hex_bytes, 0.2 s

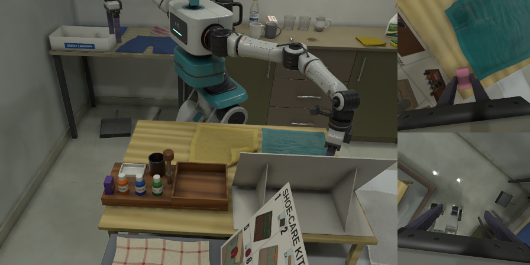R -393 551 1625, 0 100 0, -42 0 91, 128. L 451 752 904, 0 100 -1, 45 1 89, 40. Base. Camera 809, 1 56 83, 100 -2 0

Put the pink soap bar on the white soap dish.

8008008008008008000008707D25FE7E78097AFB87800800800
